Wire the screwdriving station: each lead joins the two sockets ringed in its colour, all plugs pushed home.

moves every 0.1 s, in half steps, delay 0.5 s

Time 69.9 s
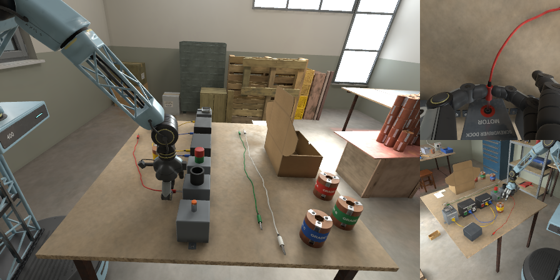C527 R472636399499599510500490599005t500483657i530596676m500512659r470595676e397481374

R513498500500488490500
R513498500500490490500
R513498503500490490500
R511498501501492492500
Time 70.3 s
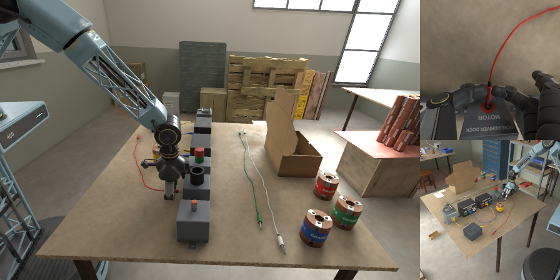C527 R474636399500599510500490599005t500483657i530596676m500512659r470595676e397482374

R511498501
hold
hold
R506500501t500515491i500499501m500475484
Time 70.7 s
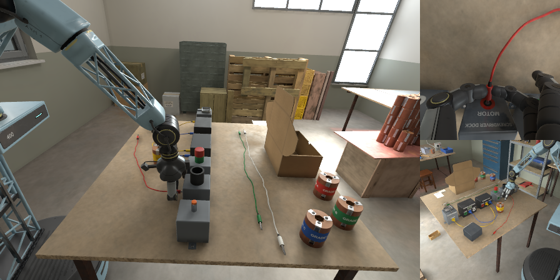C527 R476636399506599510492490599005t500483657i530596676m500512659r470595676e396481373

R503500500500500500500t500506497i500499500m500490495
R500500500t500499500i500500499m500499500
R496500501500498500500i500501500m500500499
R487502500500494497500i500501500m500500499
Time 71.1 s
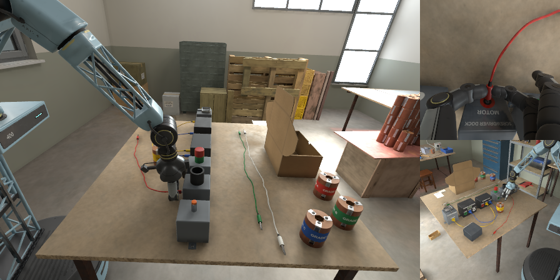C527 R477636399508599511489490599005t500483657i530596676m500512659r470595676e396481372

R479502499501490494500t500504499i500528482m500495498r500529482
R476502499501492494500t500512494i500522486m500482490r500524486
R482500500t500519489i500512493m500472481r500512493
Rt500519488i500493504m500472480r500498502
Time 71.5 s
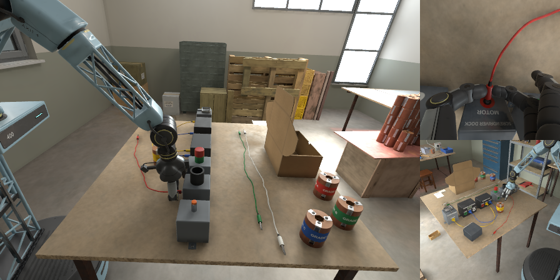C527 R476636399508599511489490599008t500482657i530595675m500513660r470595676e396481372

R497500500t500519489i500492505m500472479r500495504
Rt500519488i500492505m500470478r500498501
Rt500520488i500493504m500470477r500498501
Ri500493504m500469477
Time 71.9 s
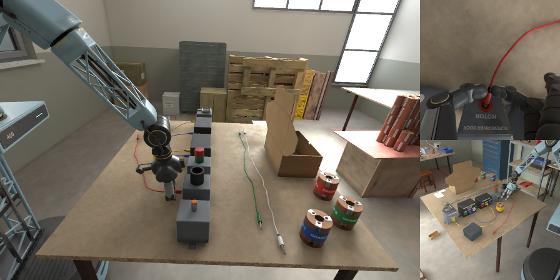C527 R473636399511599512484490598004t500484657i530617663m500511659r470617664e393478371

Rt500520487i500493504m500469476r500495503
R501500502t500520487i500494503r500494503
R507500502i500494503
R517500502i500495503r500495503
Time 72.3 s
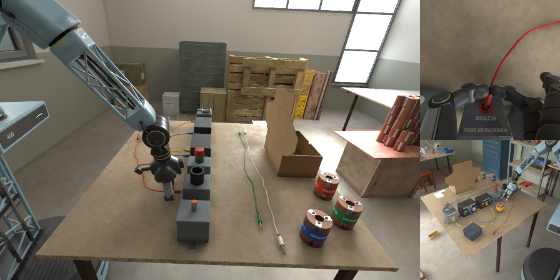C527 R473636399511599512485490598002t500485657i530606670m500510660r470609669e393478371

R524498501t500520487i500496502r500494503
R533498502500498497500
R538498502
R535500502
